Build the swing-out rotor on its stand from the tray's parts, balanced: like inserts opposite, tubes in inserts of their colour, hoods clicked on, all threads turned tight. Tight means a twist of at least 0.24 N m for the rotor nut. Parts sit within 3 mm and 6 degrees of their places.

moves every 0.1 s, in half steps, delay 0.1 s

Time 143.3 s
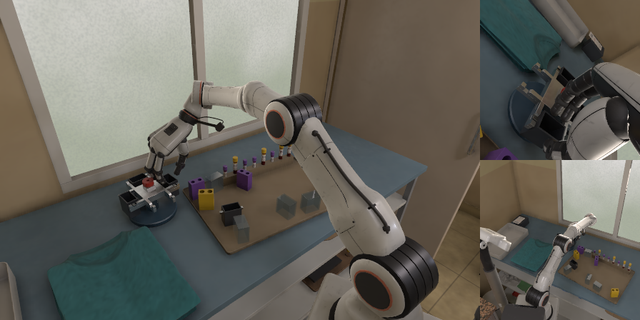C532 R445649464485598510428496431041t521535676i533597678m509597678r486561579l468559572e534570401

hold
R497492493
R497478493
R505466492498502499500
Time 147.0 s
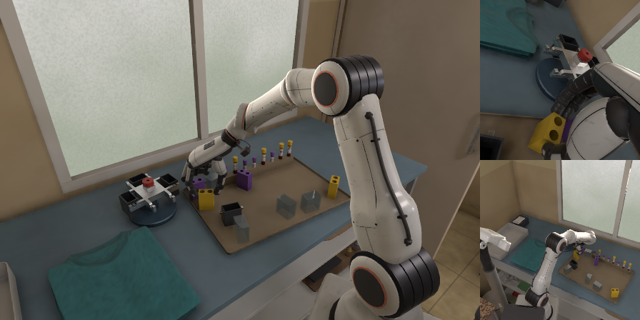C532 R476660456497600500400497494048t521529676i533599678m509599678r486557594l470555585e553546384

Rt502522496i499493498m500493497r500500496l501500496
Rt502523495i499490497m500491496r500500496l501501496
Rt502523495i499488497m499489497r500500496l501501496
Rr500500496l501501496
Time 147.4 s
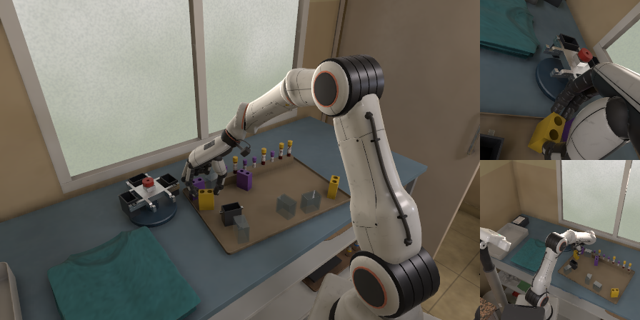C532 R476660456497600500400497494045t521532676i534599678m509599677r486557590l470556581e553546384

Rt501522495r500500496
Rr500501496l500501497
Rr500501496l500501497
R501496498
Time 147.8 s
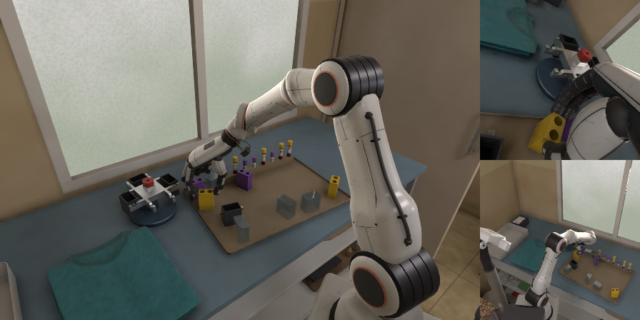C532 R476660456497600500400497494045t521532676i534598678m508599678r486557585l470557576e553546384

R499484497r499501496l500501497
R495466497500502500500
R484442492500508500500
R468426487500514500500r500502499l500501499
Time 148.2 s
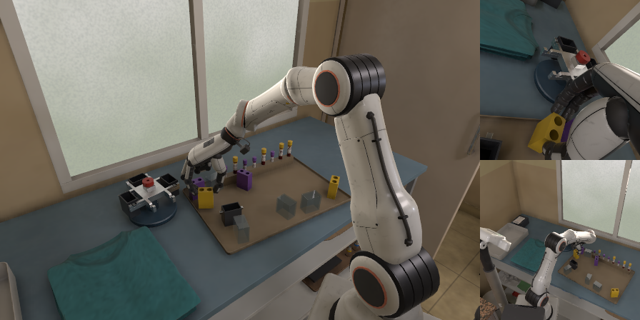C532 R476656456496600500400496495045t521532676i534598678m508599678r486558581l469558573e554545382

R450420483501522498500
R437424480501528498500
R427430478500532500500r499502499
R422436475502534501500
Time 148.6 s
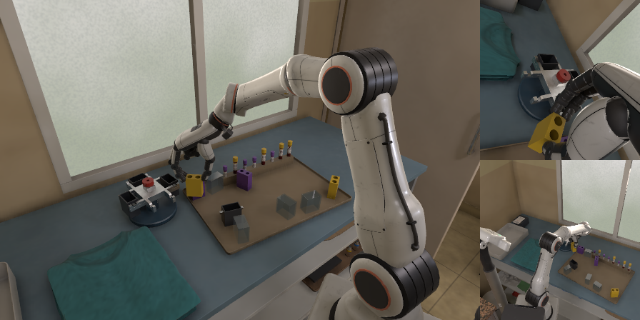C532 R463639452497600500401498514045t521532676i534598678m508599678r486560580l469559572e553540372

R422444475502534501500
R422446475502534501500
R422448475502534501500
R422448475503534502500
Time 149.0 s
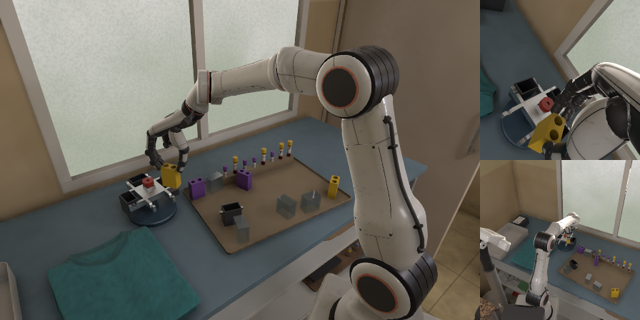C532 R446627447498600500408498539045t521532676i534598678m508599678r485561579l469560572e550540366

R419450475503534502500
R422458475502534501500
R422480475502534501500
R425504477504532500500
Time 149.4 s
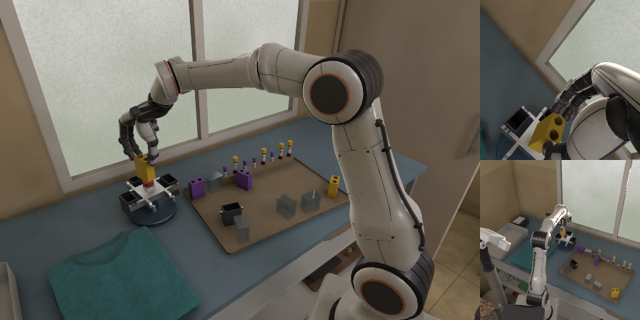C532 R431619442498600501419498559045t521532676i534598678m508599678r485561579l469560572e544541365

R443542481503524499500
R465568488502514501500
R487566494502506501500
R499544497502502501500
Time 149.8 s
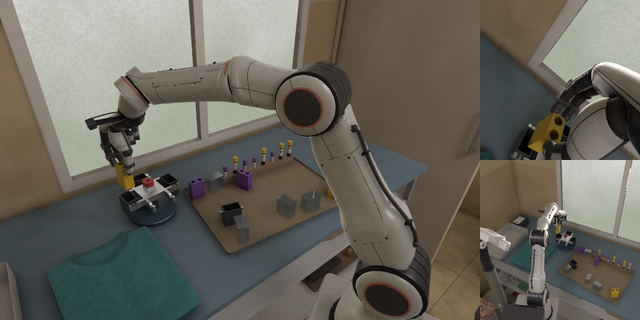C532 R417628438498600502432497573045t521532676i534598678m508599678r485561579l469560572e533546365

R504520498
hold
hold
hold
